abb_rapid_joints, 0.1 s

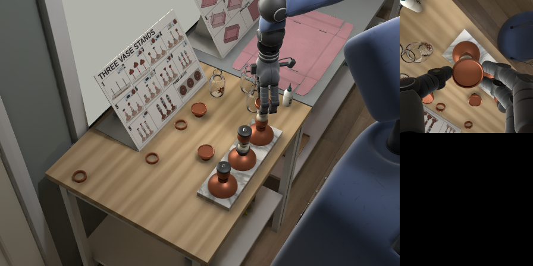R joints 108 54 -114 124 -77 4 11, 610 -313 183, -3 0 -100, -84 54 2, 47, tips 0 -35 177, 15 35 178, -15 35 178. Torso joints 767. Base. Camera -178 660 1399, 50 -45 -74, -66 -75 1
MoveAbsJ [107.5,54.3,-114.4,124.0,-76.9,4.0,10.8], vmax, fine, tool0;
g_MoveTo 47.4;
Set_thumb [0.0,-34.9,176.5];
Set_index [15.2,35.2,177.7];
Set_middle [-15.2,34.8,177.7];
Set_torso [767.0];
Set_base [0.0,0.0,0.0];

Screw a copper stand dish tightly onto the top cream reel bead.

MoveAbsJ [106.9,54.9,-113.5,124.3,-77.1,3.5,35.2], vmax, fine, tool0;
g_MoveTo 32.7;
Set_thumb [0.0,-25.3,174.5];
Set_index [15.2,27.9,176.9];
Set_middle [-15.2,27.6,176.1];
Set_base [-0.1,0.0,0.0];
